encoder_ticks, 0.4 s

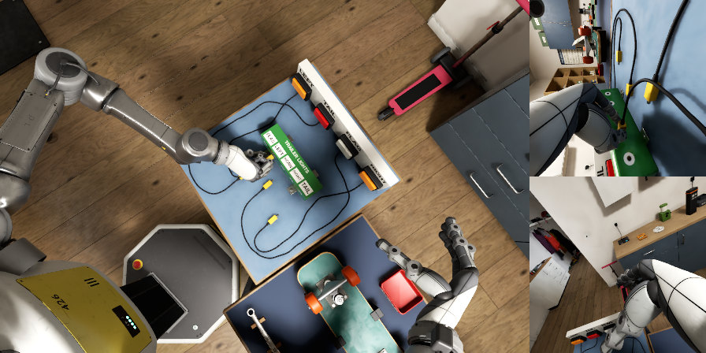R joints 40 70 2 107 -105 76 -91, 622 -299 446, 37 76 -54, 83 -53 -17, 104, tips 9 -10 133, 25 112 135, 7 113 135, -11 113 131. L joints 54 49 -89 110 -13 -22 17, 600 23 46, 77 -16 -61, 19 98 0, 0, tips 17 -39 132, 18 -63 134, 7 -49 68, -11 -47 60. Torso joints 771. Camera 453 -117 1004, 11 11 -99, 71 -71 -1
2500,2839,2074,3268,850,2914,1017,104,9,-10,133,25,112,135,7,113,135,-11,113,131,2657,2609,1031,3300,1901,1794,2237,0,17,-39,132,18,-63,134,7,-49,68,-11,-47,60,771

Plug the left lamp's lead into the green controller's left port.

2502,2837,2071,3263,848,2913,1014,104,9,-10,133,25,112,135,7,113,135,-11,113,131,2665,2597,1034,3271,1911,1810,2235,0,20,-70,117,23,-32,118,7,-49,68,-11,-47,60,771
